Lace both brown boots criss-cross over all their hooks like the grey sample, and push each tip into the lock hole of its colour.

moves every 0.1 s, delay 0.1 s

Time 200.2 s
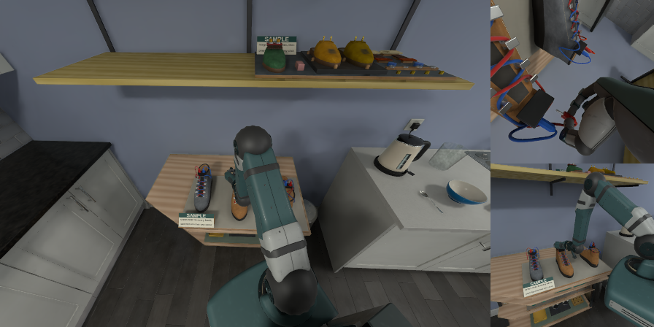C544 R483674413533521592406498534001t518533607i521553610m507545563e499573338 E475544

hold
hold
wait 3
R500500500505500501500
R500501500509500502500
R500504501t501508495i501488492
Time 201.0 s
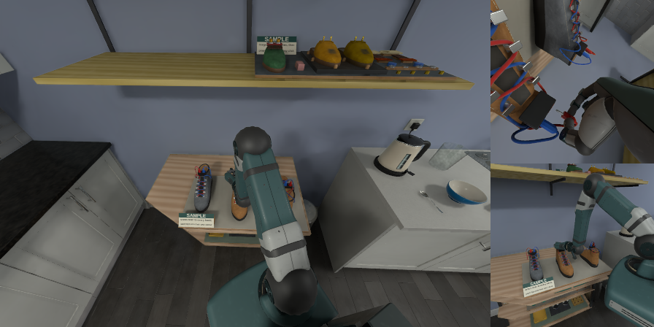C544 R483674413533519592406496534001t518533607i521553610m507545563e498574339 E475544

R500505501t500507495i500489493
R500506500501500500500i501489493
R500507500
R500505500
R500502500
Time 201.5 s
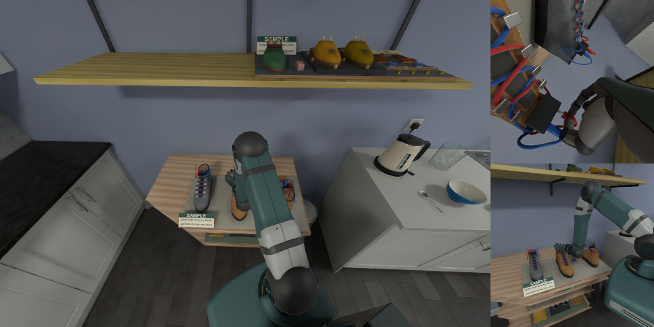C544 R483677413533513593406493534001t518533607i519553610m507545563e497580343 E475544

Rt501509495i503487492
Rt501510494i503486491
R500501500t502513492i504483488
R500504500501500503500t502516490i505481486
R500507500502500506500t502518489i505480484
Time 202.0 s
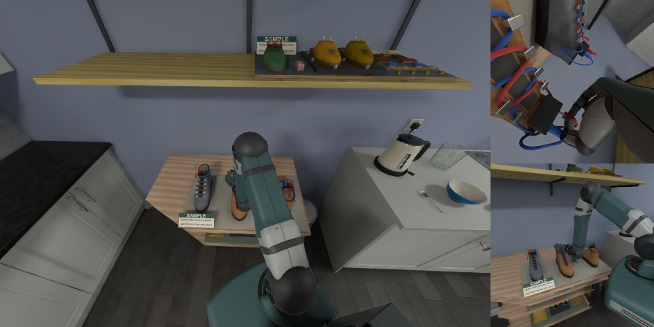C544 R483677413533513593406493534001t517533607i519553610m507545563e497580343 E475544

R500508500
R500508501501500502500
R500508501
R501509501
R501507500
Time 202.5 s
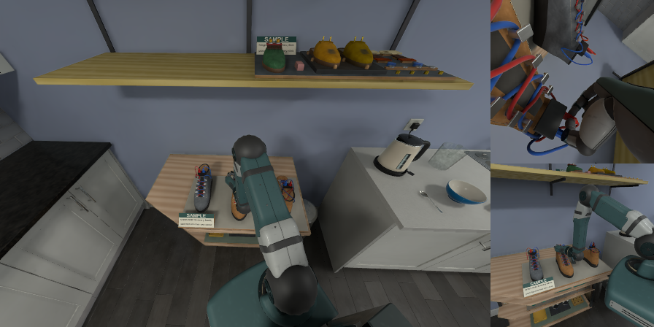C544 R483680414533513594407487534000t516534607i519553610m507545563e497584345 E475544

R501507499
R502507499
R502507499499500500500
hold
hold
hold
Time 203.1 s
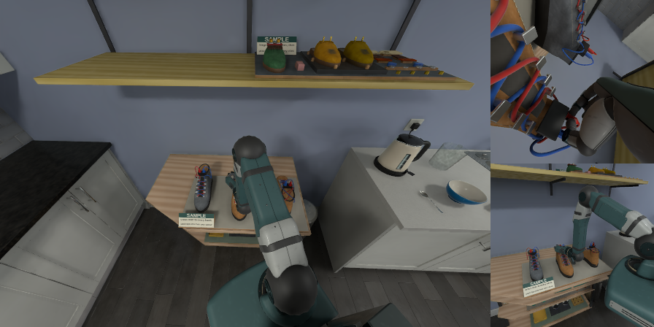C544 R483680414533513594407487534000t515534607i519553610m507545563e497585346 E475544

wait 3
R501502499
R499498500
R499497500
hold
R500498500
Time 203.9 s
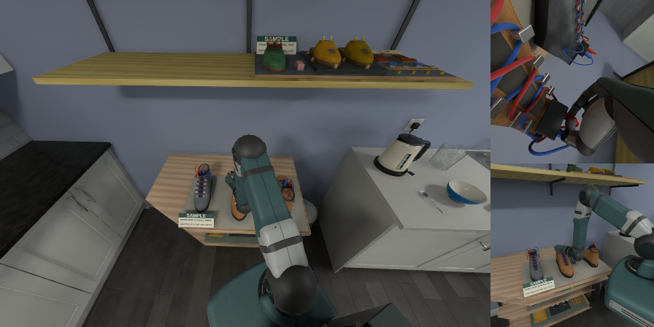C544 R483680413533514594407488534000t516534607i519553610m507545563e497584344 E475544

hold
R500499500
R500500500
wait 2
Rt501509495i502489493
Rt501500500i500499500
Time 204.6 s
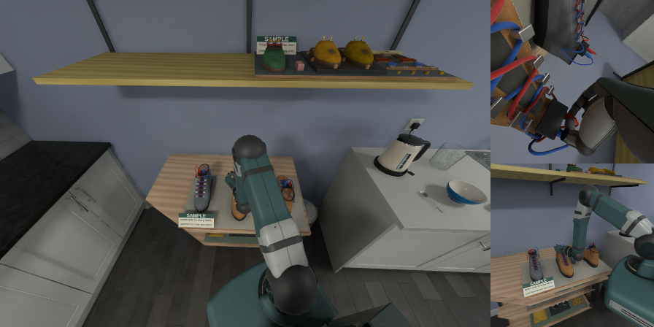C544 R483680413533513594407488534000t517534607i519553610m507545563e497584345 E475544

Rt500498500i499502500
R500501500t500496500i499504500
Rt499491499i498513498m500499503
Rt500491499i499513497m500499506
Rt500496499i499508498
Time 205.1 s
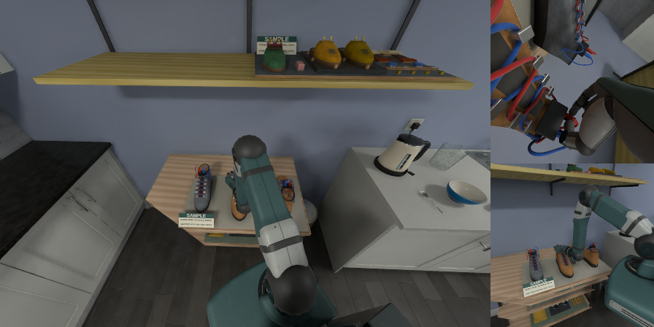C544 R483680413532514594407487534007t516529607i518558610m507544563e497584345 E475544

Rt501502500i500501500m499500506
Rt501504500i500498500m499500506
Rt501504500
hold
hold
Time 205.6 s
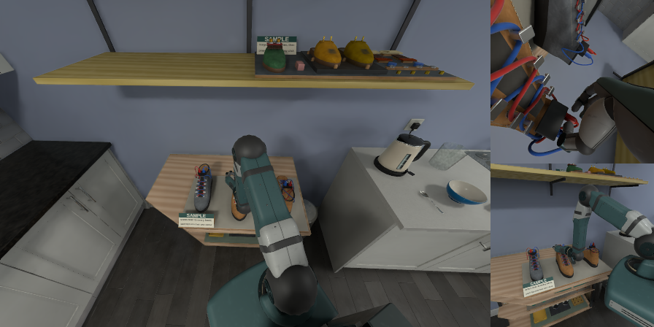C544 R483680413533514594407487534012t517528607i517565608m506543573e497584345 E475544

R499499499m500500501
R498496496500499500500
R496491492t499495500i499505500
R495485488500498500500
R495477486
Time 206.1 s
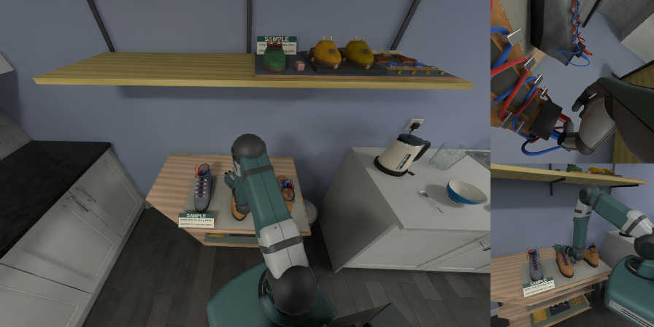C544 R482677411531514594406487533013t517527607i517568608m506543574e496582344 E475544

R497468487500499500500t500498500
R499471490500499500500
R500484495
hold
hold
